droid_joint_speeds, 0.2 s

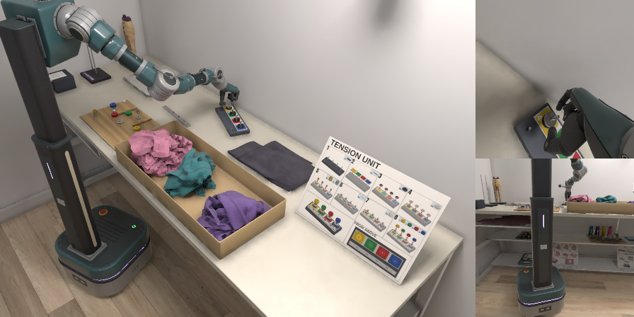R joints 22 42 -22 64 34 -44 21, 590 -440 851, -1 0 -100, 96 -29 -1, 22, tips 16 22 106, 17 72 107, 6 45 63, -10 43 56, -22 42 51. Torso joints 854. Base. Camera -909 -1329 1827, 70 39 -60, 49 -87 0

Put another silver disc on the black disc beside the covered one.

[-0.28, 0.19, 0.13, 0.77, -0.15, -0.43, 0.43, 0.77, 0.000, 0.000, 0.000, 0.000, 0.000, 0.000, 0.000, -0.003, 0.028, 0.001, -0.008, 0.021, -0.002, -0.008, 0.010, -0.001, 0.000, 0.000, 0.00]
